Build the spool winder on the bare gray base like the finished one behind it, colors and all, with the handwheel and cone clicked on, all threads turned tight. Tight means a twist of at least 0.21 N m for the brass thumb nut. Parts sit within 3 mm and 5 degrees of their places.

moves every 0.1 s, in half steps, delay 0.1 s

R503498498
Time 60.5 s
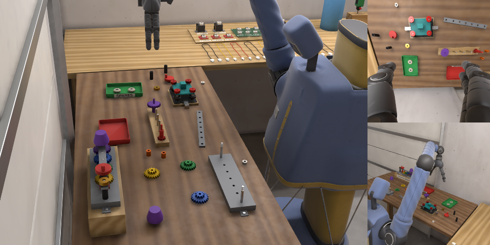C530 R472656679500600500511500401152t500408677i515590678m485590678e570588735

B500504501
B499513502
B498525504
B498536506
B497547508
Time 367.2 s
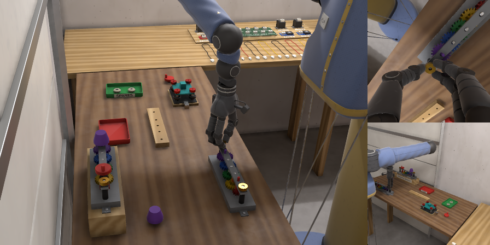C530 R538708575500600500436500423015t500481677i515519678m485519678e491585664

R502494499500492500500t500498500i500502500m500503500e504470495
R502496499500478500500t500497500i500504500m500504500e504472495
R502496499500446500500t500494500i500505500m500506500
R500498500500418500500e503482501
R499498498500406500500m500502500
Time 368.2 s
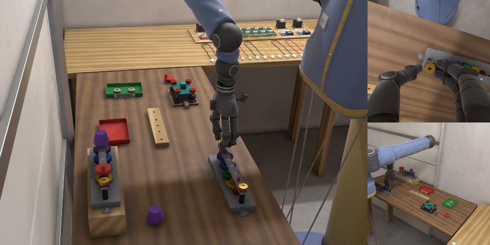C530 R538707575500600500547500412029t500473677i515525679m485525678e492573660

R502498496502404499500
R501498497502404499500
R501498497500404500500
R502498496500404500500e504482495
R502498496500404500500
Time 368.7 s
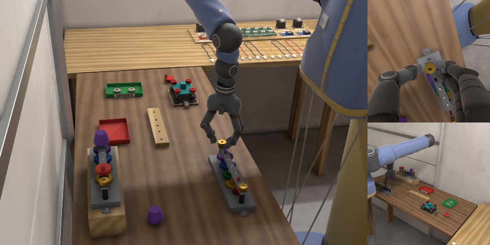C530 R537708575500600500599500483029t500473677i515525679m485525678e493571659

R502496496500404500500
R503498498500404500500e504482495
R503498498500404500500
R504498495500402500500
R505498497500402500500e507484488
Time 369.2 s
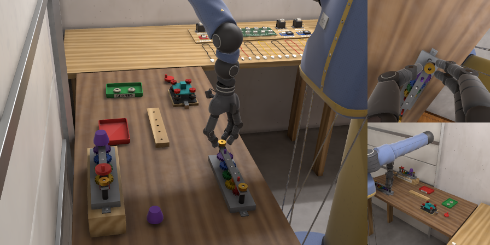C530 R537707575500600500574500567029t500473677i515525679m485525678e494565656

R503498498501404502500
R503496498500404500500e508476490
R505498497502404499500
R504498499500404500500
R504498499500404500500
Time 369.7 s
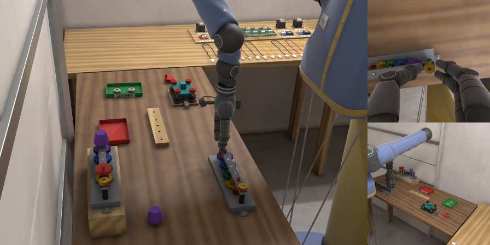C530 R538708574500600500492500600029t500473677i515525679m485525678e496559652

R503496501500402500500e507480493
R504498499502402499500
R504498499502404499500
R503498501500404500500e507482493
R503498501500404500500
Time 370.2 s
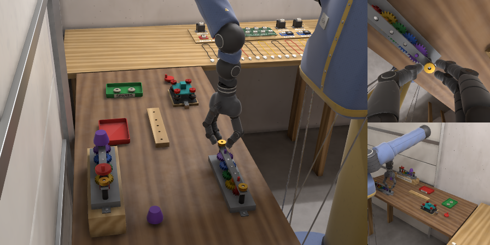C530 R539707575500600500416500554029t500473677i515525679m485525678e498554649

R503498501500404500500
R502496499500404500500e509480492
R501496502500416500500
R503498501502452499500
R503498498502484499500
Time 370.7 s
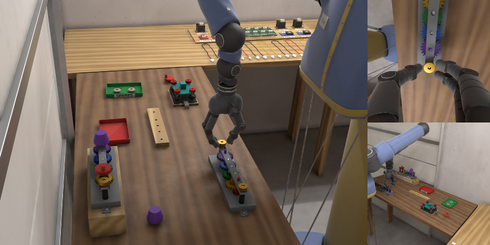C530 R539707575500600500403500475029t500473677i515525679m485525678e500548646

R502498499500498500500
R502498499
hold
Rt500507500i500494500m500495500
R503500498500504500500
